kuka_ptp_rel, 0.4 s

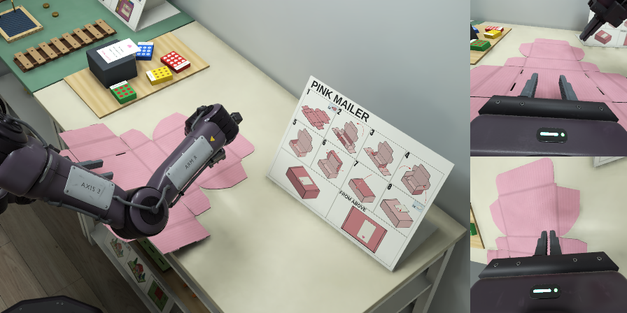R joints 39 24 -39 70 -68 -36 101, 578 -110 895, 22 31 -92, 0 -95 -32, 5. L joints -15 18 -69 96 67 -6 12, 353 28 882, 94 -3 -34, -3 -100 1, 43. Torso joints 847. Base. Camera -63 -1048 2090, 43 54 -73, 78 -62 0

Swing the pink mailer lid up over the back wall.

R: PTP_REL {A1 1.11, A2 0.64, A3 5.43, A4 -12.75, A5 9.87, A6 16.18, A7 -14.00}
R: GRIP(0.5)
L: PTP_REL {A1 2.86, A2 -6.85, A3 3.06, A4 -15.81, A5 -2.51, A6 3.44, A7 8.01}
L: GRIP(79.5)
